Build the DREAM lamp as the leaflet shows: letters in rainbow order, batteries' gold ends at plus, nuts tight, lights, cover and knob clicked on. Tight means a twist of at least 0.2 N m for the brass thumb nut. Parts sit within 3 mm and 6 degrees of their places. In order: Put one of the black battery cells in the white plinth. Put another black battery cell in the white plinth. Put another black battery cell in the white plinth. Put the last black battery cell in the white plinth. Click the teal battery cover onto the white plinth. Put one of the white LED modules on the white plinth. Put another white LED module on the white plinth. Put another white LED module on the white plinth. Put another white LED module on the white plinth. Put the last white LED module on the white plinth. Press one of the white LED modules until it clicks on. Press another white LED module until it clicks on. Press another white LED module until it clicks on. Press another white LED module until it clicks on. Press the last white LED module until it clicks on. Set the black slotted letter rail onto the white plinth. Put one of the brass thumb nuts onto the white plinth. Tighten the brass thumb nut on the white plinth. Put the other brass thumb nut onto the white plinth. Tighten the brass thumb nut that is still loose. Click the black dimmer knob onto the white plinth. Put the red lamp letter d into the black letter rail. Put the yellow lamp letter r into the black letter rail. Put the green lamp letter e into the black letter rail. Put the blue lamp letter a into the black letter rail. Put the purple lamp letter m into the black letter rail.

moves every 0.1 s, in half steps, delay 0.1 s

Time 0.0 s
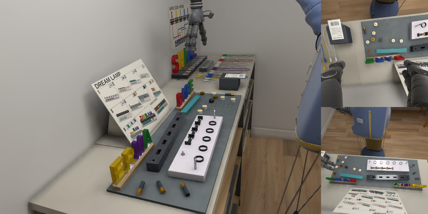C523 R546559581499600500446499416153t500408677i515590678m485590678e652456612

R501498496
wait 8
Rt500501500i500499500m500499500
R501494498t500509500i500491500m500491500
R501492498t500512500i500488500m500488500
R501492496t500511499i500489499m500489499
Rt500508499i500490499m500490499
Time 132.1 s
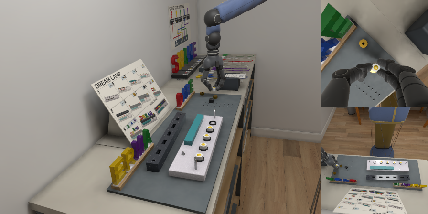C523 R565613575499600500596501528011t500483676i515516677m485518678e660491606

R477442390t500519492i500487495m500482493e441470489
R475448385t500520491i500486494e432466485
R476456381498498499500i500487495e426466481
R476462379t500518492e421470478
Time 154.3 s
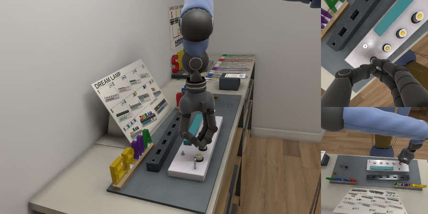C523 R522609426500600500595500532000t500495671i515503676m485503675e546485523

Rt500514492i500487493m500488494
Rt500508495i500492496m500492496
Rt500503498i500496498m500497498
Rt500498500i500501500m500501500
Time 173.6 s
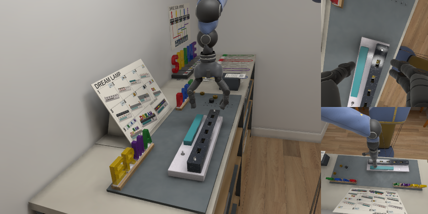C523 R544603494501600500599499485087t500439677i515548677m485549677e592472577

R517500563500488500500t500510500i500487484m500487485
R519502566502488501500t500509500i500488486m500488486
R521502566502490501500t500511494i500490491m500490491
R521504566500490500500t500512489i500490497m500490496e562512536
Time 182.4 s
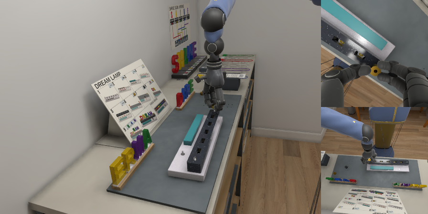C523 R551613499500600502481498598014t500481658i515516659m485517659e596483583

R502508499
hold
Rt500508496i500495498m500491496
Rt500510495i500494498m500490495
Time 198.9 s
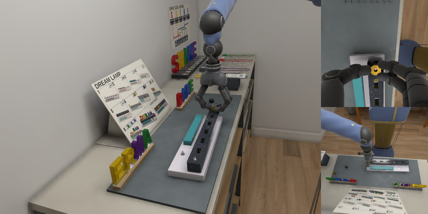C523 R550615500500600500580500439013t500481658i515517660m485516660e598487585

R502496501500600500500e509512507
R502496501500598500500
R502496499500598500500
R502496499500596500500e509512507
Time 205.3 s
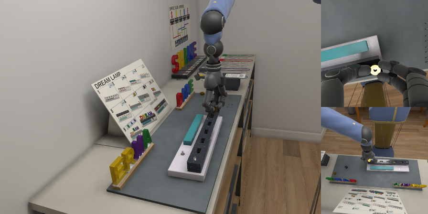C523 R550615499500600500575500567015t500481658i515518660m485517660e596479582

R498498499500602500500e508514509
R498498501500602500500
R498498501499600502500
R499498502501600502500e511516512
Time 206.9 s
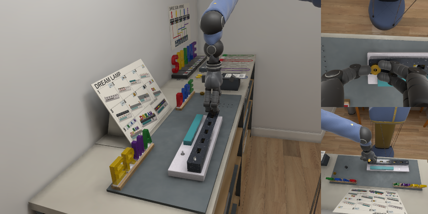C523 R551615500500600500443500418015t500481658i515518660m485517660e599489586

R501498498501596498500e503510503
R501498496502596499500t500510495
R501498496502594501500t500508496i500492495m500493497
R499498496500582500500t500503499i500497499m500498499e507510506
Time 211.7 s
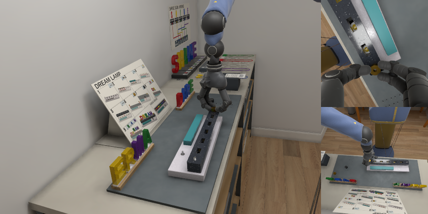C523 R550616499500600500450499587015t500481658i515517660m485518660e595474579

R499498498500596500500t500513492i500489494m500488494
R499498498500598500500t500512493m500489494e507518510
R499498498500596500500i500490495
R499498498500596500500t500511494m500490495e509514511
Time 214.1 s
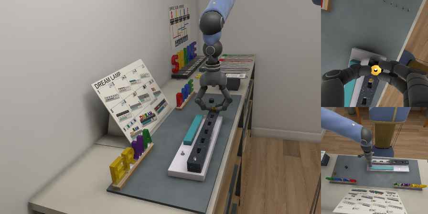C523 R550616500500600500597500478015t500482658i515518660m485519660e597483583

R504498501500586500500e510514509
R504496501502594501500
R504496501502596501500e511512512
R504496501500596500500
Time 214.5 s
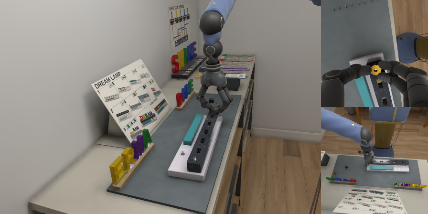C523 R550616500500600500566500425015t500482658i515518661m485519660e598485584

R504496501502598501500e511512512
R504496499502598501500
R504498499502596501500e507508506
R504498499502596501500
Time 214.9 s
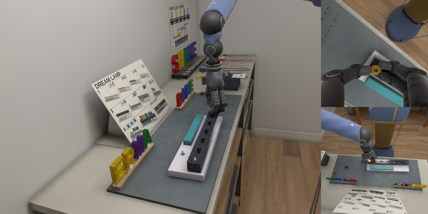C523 R550616500500600500510500400015t500482658i515518661m485519661e599487585

R502496499502596501500
R502496499502592499500e506510508
R502496499502584499500
R501498498502576499500
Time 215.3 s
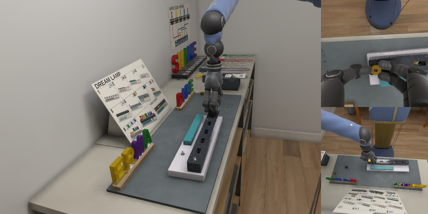C523 R551616500500600499444500417014t500482658i515518661m485520661e600489586

R500498500502566501500t500520487m500478487e503506503
R500496500502556501500
R498496499502546501500
R498496499502528501500
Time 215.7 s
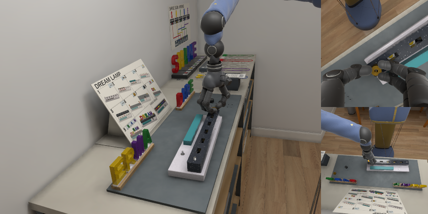C523 R551616500501600500410501456013t500483658i515517661m485519661e599491586

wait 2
Rt500515491i500486491m500483491
Rt500505497i500495497m500494497
Rt500499500i500501500m500501500
Rt500498500i500502500m500502500
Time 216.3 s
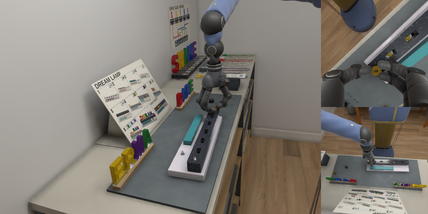C523 R551616500501600500407501463014t500482657i515516661m485520661e599491586

R499498502t500497500i500504500m500503500
R500498500500502500500t500496500i500505500m500503500
Rt500494500i500506499m500503499
Rt500496501i500505499m500501499
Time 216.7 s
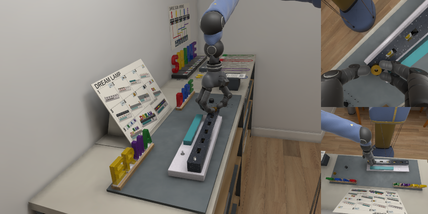C523 R551616500501600500407501464022t500478658i515521661m485523661e599491586

Rt500498501
Ri500501500
Ri500499500
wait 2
R501482498t500499500i500501500m500501500
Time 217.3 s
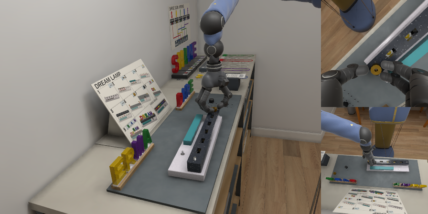C523 R551616500501600500407501464027t500475659i515524660m485524660e599491586

R500460500
R501430504500496500500e527456508
R502406513500492500500t500499500e542438512
R501390534500484500500e562436518
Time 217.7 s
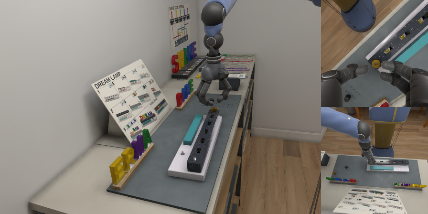C523 R551602502500600500408500462029t500474659i515525660m485525660e604482587

R501392554500476500500e578444524
R501410577500466500500e591462532
R502430596501458498500e593476533
R500458610501452498500e592494534
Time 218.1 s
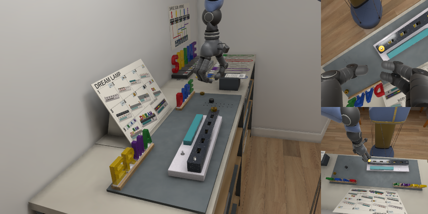C523 R551583518500600499419499441029t500474659i515525660m485525660e623472594

R500478616502448499500e584508532
R502500619502448501500e577518528
R502514619502448501500e570520524
R502528617502448501500e560502515
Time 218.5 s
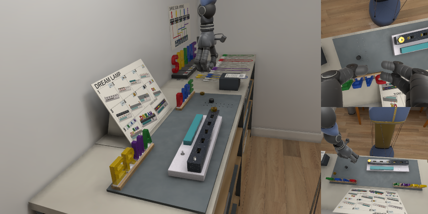C523 R552582540500600499443499418029t500474659i515525660m485525660e636473599

R503538615504448501500e549506512
R502548611504450501500e538520513
R500558608502452501500
R502566602502454501500
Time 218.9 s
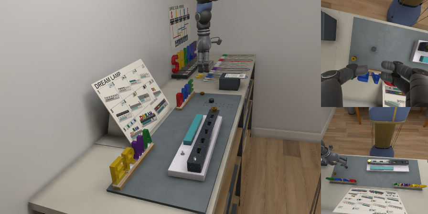C523 R552592568501600499482499402029t500474659i515525660m485525660e649477602

R503574599504458501500
R502582588504462501500e508534509
R501588575501466502500e500536506
R502582552503474503500e498546508
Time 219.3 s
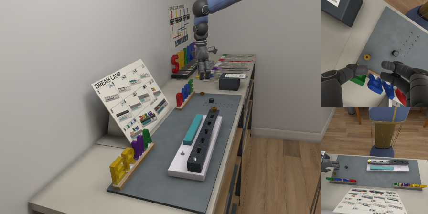C523 R552609587501600499511499401029t500474659i515525660m485525660e651485604

R501572532504484501500e493548509
R502550513e491530504
R501530504501498502500e494516500
R501514498e501520502
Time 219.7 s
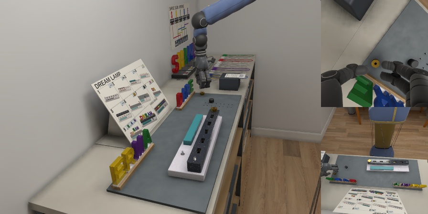C523 R552621593500600500518500402029t500474659i515525660m485525660e650491605

R501504496e501520502
R503502497e499516502
Re499512502
hold
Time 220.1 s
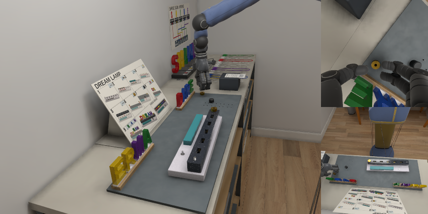C523 R552622593500600500518500402029t500474659i515525660m485525660e651493606

hold
hold
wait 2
R501506496
R499516496
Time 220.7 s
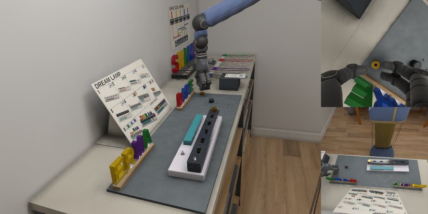C523 R552622592500600500518500402029t500474659i515525660m485525660e651493606

R501528496501500498500
R501532496
R501528496
R501516498e501522502
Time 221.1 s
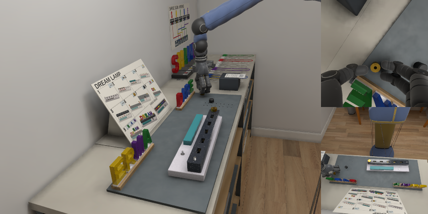C523 R552629592501600500518500402029t500474659i515525660m485525660e648496606

R503506497
hold
hold
Rt500505500i500496500m500495500
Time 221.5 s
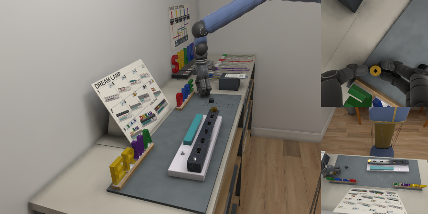C523 R552631592501600500518500402029t500474659i515525660m485525660e648498606

Ri500495500
Rt500505500i500495500m500495500
Rt500503500i500495500m500495500
Rt500502500i500495500m500495500
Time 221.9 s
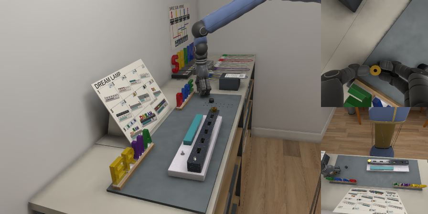C523 R552631592501600500518500402020t500478659i515521660m485520660e648498606

Rt500501498i500498499m500497498
Rt500510493i500492495m500491494
Rt500518488i500486491m500486491
Ri500486492m500486492
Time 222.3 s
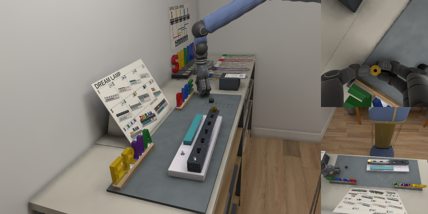C523 R552631592501600500518500402014t500481656i515517659m485516659e648498606

R501496498t500517491i500485493m500485493
Rt500515493
hold
Rt500514494i500486494m500486494
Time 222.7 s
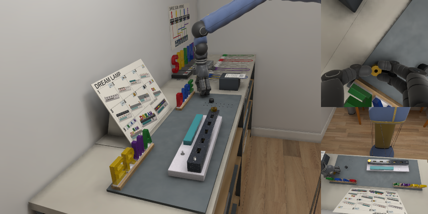C523 R552631592501600500518500402012t500482656i515517659m485516659e648498606

R501494498t500512494i500488494m500488494
R501480496i500489495m500489495
R500462492500496500500t500511495i500490495m500490495
R498434477500488500500t500510496i500491496m500491496
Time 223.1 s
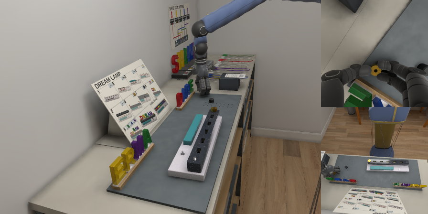C523 R552629592500600500519500402012t500482657i515517659m485516659e649497606

R494414457500476500500t500509496e501464496
R487410428500462500500i500492496m500492496e486458492
R483420406500448500500t500508496e472462490
R481436393501440498500e454462485
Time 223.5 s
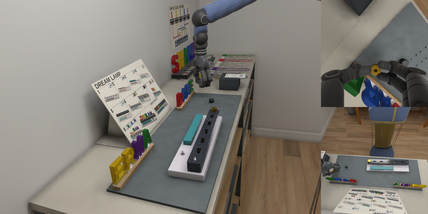C523 R550612581500600500540500408013t500481658i515517659m485516660e648489604

R478450386501436498500i500493496m500493496e443466482
R478460379498434499500e438470478
R479466378498432499500e436472478
R481472376498432499500e430474474
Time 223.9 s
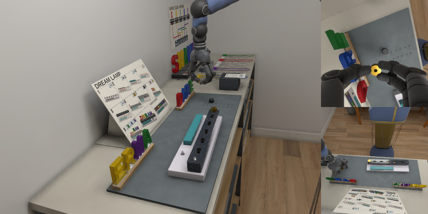C523 R545603557500600501577501437013t500481658i515517659m485516660e635481600

R479476376498432499500e425478470
R477480375498430499500e415476461
R477486375498430499500e414478459
R477488375498430499500e413480455
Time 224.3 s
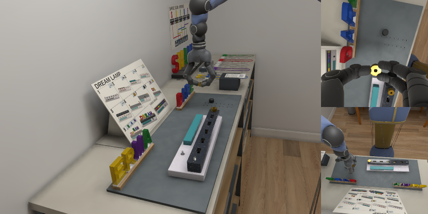C523 R540598531500600501599500483013t500481657i515517659m485516659e616474592

R479490376498430499500e412484450
R480494374498432499500e411488446
R480496374498432501500e413488440
R479498376498430501500e413488434
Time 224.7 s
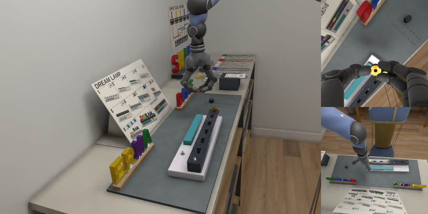C523 R535597504500600501594500534013t500481657i515517659m485516659e596470578

R479498376498430499500e411492427
R479502376498432499500e412496421
R477504375498432501500e417496418
R479504376498430501500e419496411
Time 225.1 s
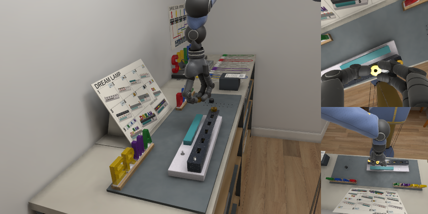C523 R530598478500600500565499576013t500481657i515517659m485516659e576467560

R479506376498430501500
R479510378499432502500
R479510378499432502500
R479514376498430499500e434502394
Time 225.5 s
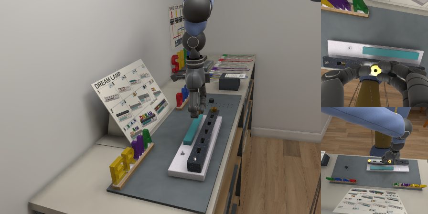C523 R526600455500600500525500597013t500481657i515517659m485516659e563467544

R479516378498432499500
R480520382498434501500
R482522389498438501500
R486522409499450502500
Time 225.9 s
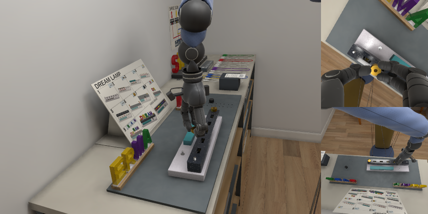C523 R520605426501600500469500595013t500481657i515517659m485516659e547468515

R489522430499462502500
R494520457498476501500
R498516479498488501500
R500510492
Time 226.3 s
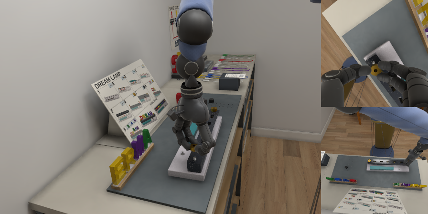C523 R518609414500600500446500584013t500481657i515517659m485516659e542471504

R501506498
R502502499500500500500
R502498499e501496498
hold
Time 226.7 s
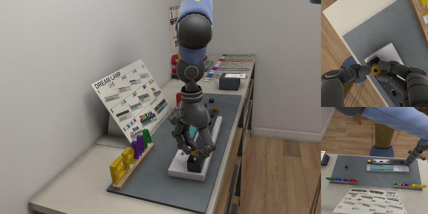C523 R518611413500600499445501584013t500481657i515517659m485516659e542472504

hold
hold
hold
R503504497501500502500
R505510497503500503500
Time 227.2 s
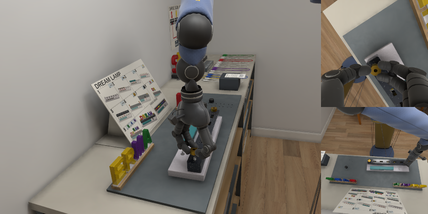C523 R518611413500600500445500584013t500481657i515517659m485516659e542471504

R505514497504500501500
R503512497504500501500
R501512496
R501510498
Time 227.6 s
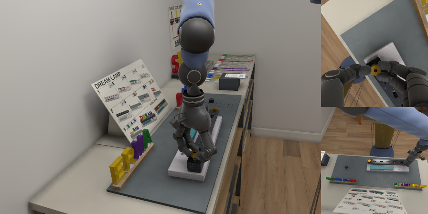C523 R518614413499600502445498584013t500481657i515517659m485516659e541472501

hold
Ri500491496m500492496
Rt500509496m500491496
Rt500510496
R501498498500504500500
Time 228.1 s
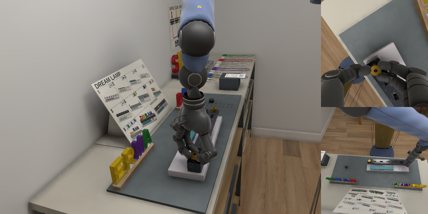C523 R518615413499600502445498584013t500481657i515517659m485516659e541473501

R501498498500524500500
R501500498500548500500
R499500498498574499500
R499500498498592499500t500509496m500492496
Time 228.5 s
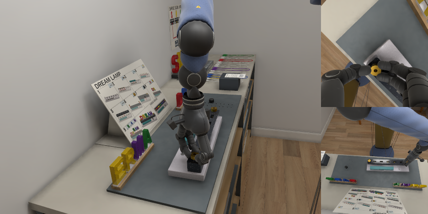C523 R518615413499600501475498597013t500481658i515517659m485516659e540477503

R496498499500600500500
R496498499500604500500e498540522
R496500499499602502500
R496498499500600500500
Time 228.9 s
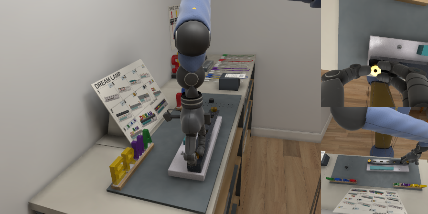C523 R517615413500600500547500588013t500481658i515516659m485516659e540485508

R498498501500600500500t500508496i500493496
R498500501500600500500e499534516
R498498501500598500500
R498498499500598500500i500493497
